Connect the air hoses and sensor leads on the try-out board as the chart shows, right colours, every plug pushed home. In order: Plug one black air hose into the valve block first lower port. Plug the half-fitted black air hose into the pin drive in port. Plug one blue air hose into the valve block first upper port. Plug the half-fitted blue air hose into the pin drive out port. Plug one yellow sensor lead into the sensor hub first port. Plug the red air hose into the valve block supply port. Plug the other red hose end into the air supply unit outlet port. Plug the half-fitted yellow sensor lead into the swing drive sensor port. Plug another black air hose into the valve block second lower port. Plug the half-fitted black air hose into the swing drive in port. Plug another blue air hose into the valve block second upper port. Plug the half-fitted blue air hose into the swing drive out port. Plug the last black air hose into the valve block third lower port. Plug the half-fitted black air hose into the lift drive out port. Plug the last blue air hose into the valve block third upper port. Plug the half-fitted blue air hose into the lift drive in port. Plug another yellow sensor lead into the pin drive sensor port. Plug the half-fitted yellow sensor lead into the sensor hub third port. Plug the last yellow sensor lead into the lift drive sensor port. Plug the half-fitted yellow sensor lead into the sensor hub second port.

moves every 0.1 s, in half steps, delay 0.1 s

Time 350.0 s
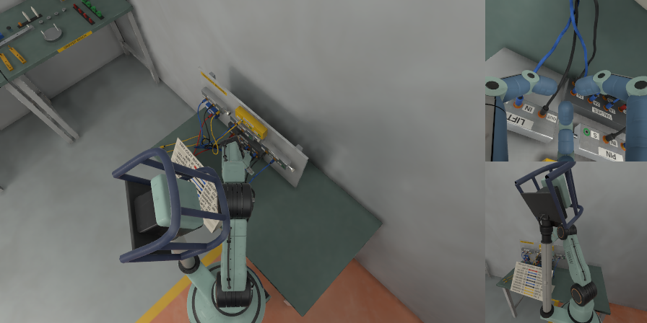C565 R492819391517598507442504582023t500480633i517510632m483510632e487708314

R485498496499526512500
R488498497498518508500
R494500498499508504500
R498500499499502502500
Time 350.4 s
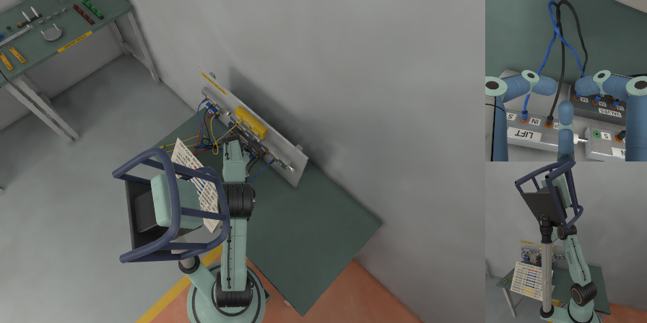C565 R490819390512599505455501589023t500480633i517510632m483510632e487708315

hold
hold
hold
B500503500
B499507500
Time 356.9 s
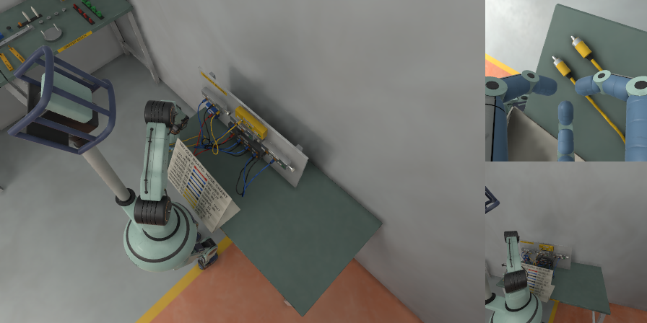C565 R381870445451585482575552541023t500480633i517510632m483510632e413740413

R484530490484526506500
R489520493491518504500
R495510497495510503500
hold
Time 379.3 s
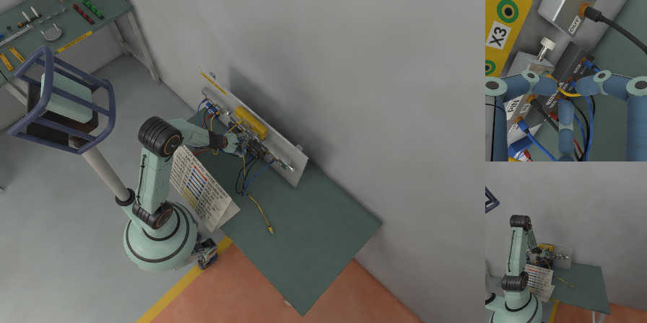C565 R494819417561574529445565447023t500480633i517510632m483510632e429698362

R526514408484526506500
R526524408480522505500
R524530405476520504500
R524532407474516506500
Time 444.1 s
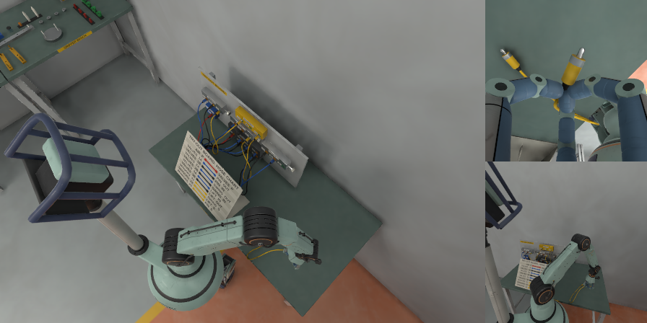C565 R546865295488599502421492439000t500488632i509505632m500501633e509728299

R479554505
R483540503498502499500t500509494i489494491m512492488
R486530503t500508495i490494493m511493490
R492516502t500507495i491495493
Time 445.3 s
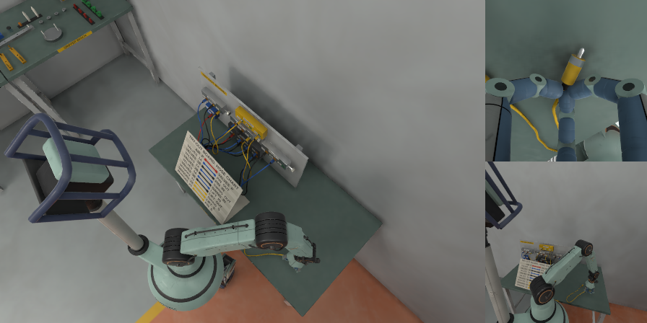C565 R552877291488599498443491418000t500488632i510505632m500501633e516739298

R547508474500454500500t500511493m514491486
R530512484498472499500
R511516495
R500514500501498498500t500507495i491495493m510493490
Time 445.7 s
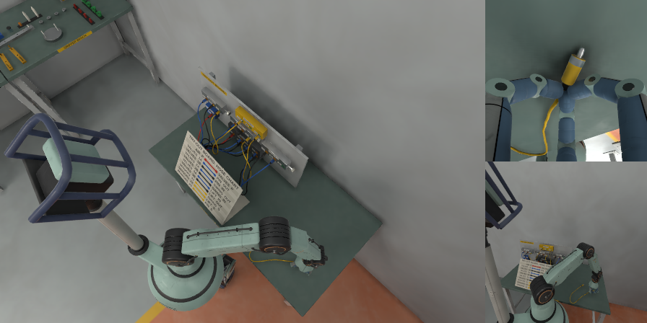C565 R558880287488599495463491408000t500488632i509505632m500501633e518744297

R499512502
hold
hold
hold
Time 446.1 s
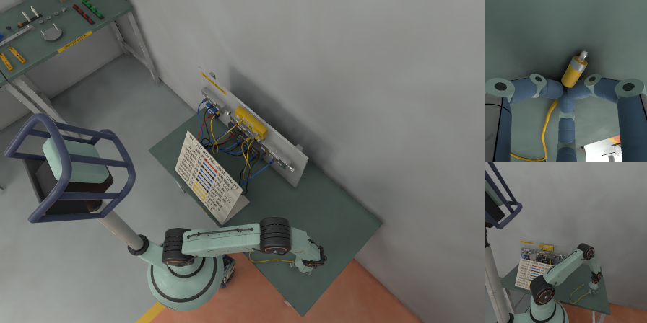C565 R558881287489599496463492407000t500488632i509505632m500501633e519745296

Rt500507496m510493491
Rt500503497i495498496m503497494
Rt500495499i504502499m490505498
Rt500490502i510506501m482510500
Rt500490502m480510501
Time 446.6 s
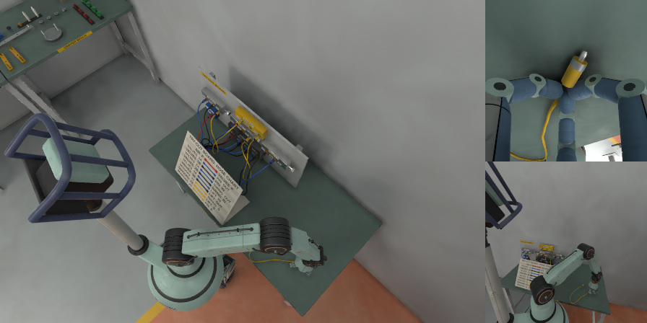C565 R558881287489599496463492407006t500485631i511507631m496503631e519745296

Rt500493501i508504502
Rt500497500m494503501
Rt500500499
R500498500
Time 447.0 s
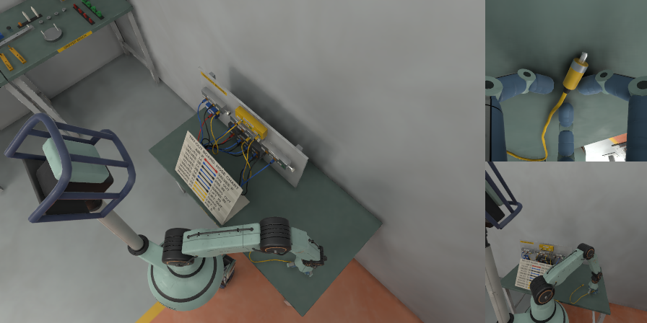C565 R558881287489599496463492407030t500476633i520511633m480512633e519745296

R501488498
R499476497
R498462499
R498454499
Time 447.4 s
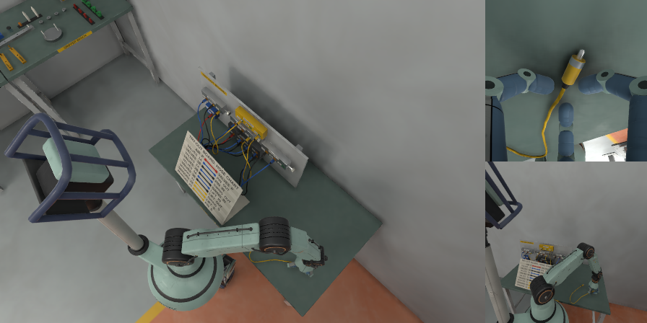C565 R558878287489599496463492407030t500477632i520511633m480512633e517741296

R500466500
hold
R500500500499500502500
hold
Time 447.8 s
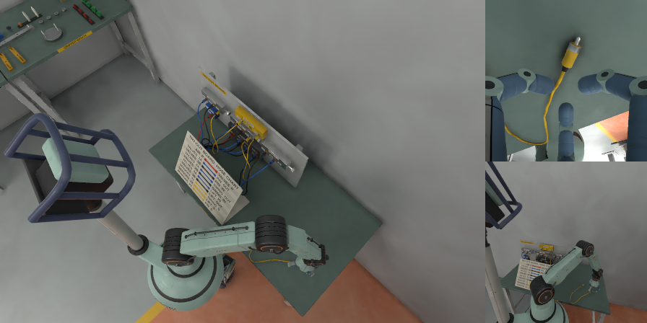C565 R558872287489599496463492407030t500477632i520511633m480512633e515738296

hold
R496494509500492493500t500501500i499500499m501499499
R493488522500482483500t500503499i495498498m505497498
R489486538501472474500t500503500i497498500m503498500
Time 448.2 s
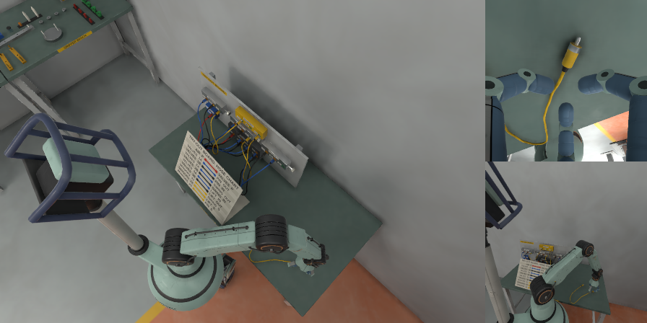C565 R558871288493600495467493406029t500477632i520511633m480511633e513735298

R482492548500464471500t500504498i495497497m505497497
R470496555497458472500t500501501i500500501m500500501
R465502556495456472500t500502499i496497498m505498498
R478506558492454466500t500498501i501501501m499501501
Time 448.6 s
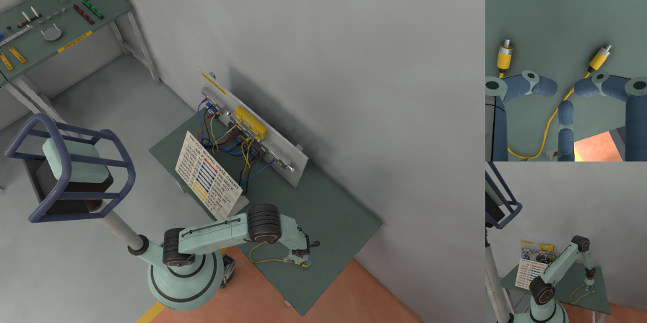C565 R554870299515599495493496400021t500481632i516509631m484509631e507727306

R496508555490456457500t500500501i501501501m499501501
R497512547488458461500
R492516540485460468500
R490518532486466474500
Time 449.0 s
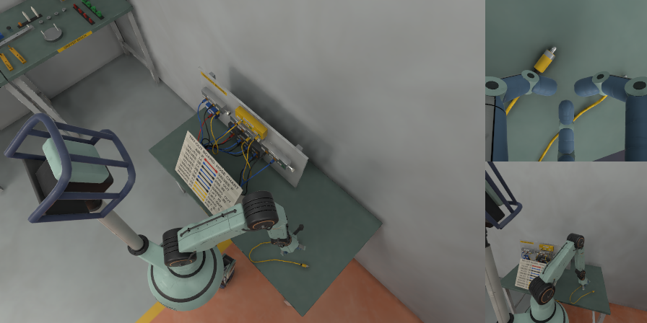C565 R552872311546589497527483405022t500481633i516510632m484510632e507730316

R489518524489474478500
R492514519491480484500
R495510511494488491500
R497506505496494495500
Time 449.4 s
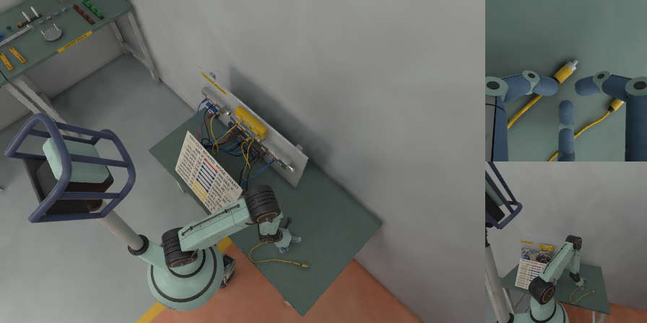C565 R550874315556583498538473411022t500481633i516510632m483510632e509735321

hold
hold
hold
R504502501500502486500
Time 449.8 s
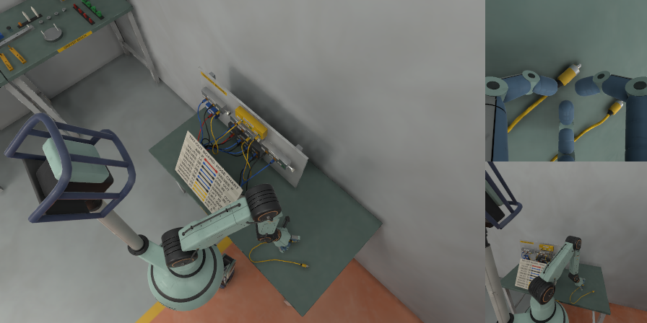C565 R551875315558581498538471412022t500481633i516510632m483510632e509736321

R509502501500502471500
R508502503500500468500
R508502503500500468500
R504508501499500480500
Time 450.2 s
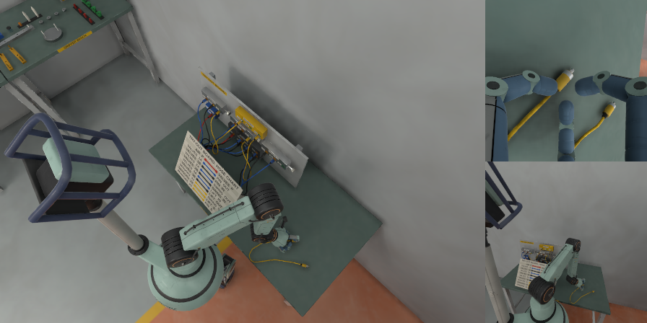C565 R552875316574567498530463412022t500481633i516510632m483510632e513745325

R502516501
R500518500
R500518500501500498500
hold
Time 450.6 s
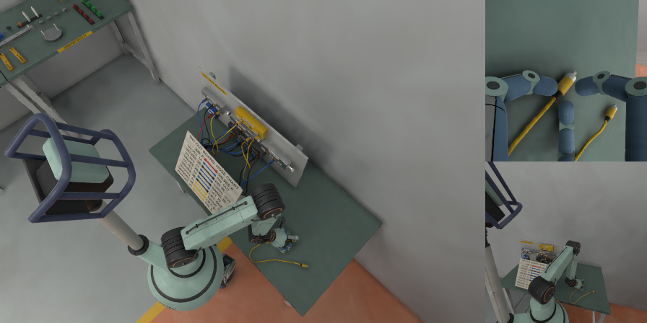C565 R552878316576565498530463412022t500481632i516510632m484510632e514750327

hold
Rt500499500
Rt500498500m499499500
R501506498
R501510498t500498501m498499501
R501514498500502500500t500503501i496497500m503497501
Rt500504501
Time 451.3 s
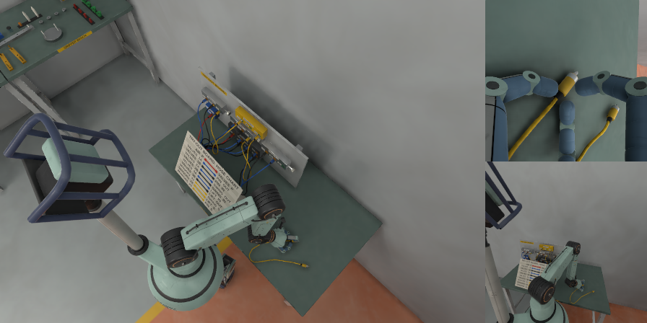C565 R552878316576565498529464411019t500483632i515509633m486511633e514751327

R501514498t500504501
Rt500504501i496498500m503495500
Rt500503501i496498500m503495500
Rt500504501i496498500m503495500
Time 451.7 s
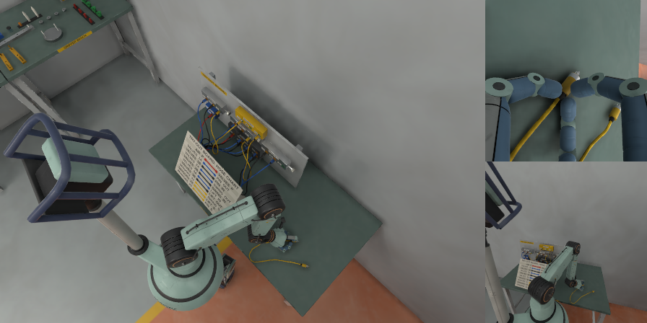C565 R552879316575566498529464411009t500487632i511506633m490508632e514751327

Rt500504501i496497500m503496500
Rt500499500i496497500m499498500
Ri496497500
Rt500501499i499500499m501497498
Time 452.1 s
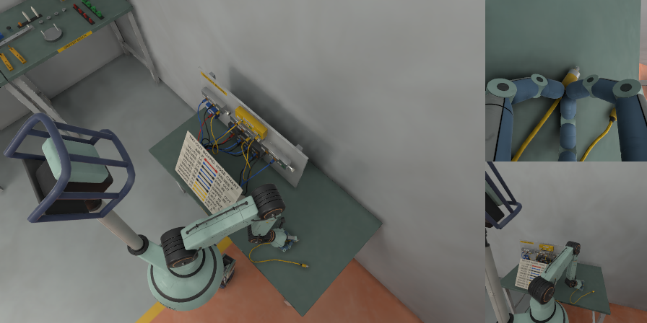C565 R552879316576565498529464411005t500488632i508504633m491507633e515751327

Rt500504499i497499498m503496498
Rt500506498i494498496m506495496
Rt500506497i494497495m507493495
R501504496
